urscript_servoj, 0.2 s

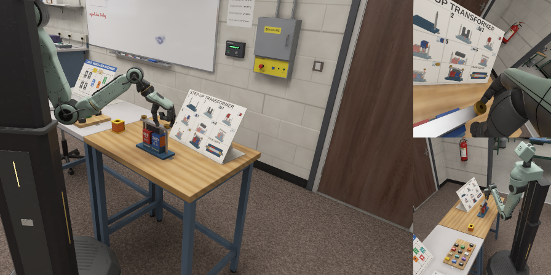R joints 80 8 119 -6 -90 8, 169 -509 1058, 0 0 -100, 0 -100 0, 26, tips 19 28 149, 20 92 151, 8 53 89, -14 48 79. Torso joints 796. Base. Camera -1128 -687 1569, 92 -2 -40, 0 -100 7
servoj([1.3965, 0.1406, 2.0761, -0.1020, -1.5743, 0.1376])
rq_move(198)
set_thumb([0.019, 0.028, 0.149])
set_index([0.020, 0.092, 0.151])
set_middle([0.008, 0.053, 0.089])
set_ring([-0.014, 0.048, 0.079])
set_torso([0.796])
set_base([0.000, 0.000, 0.0000])

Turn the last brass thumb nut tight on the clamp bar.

servoj([1.4215, 0.0991, 2.1299, -0.0909, -1.5864, 0.1172])
rq_move(207)
set_index([0.020, 0.083, 0.150])
set_ring([-0.013, 0.049, 0.079])
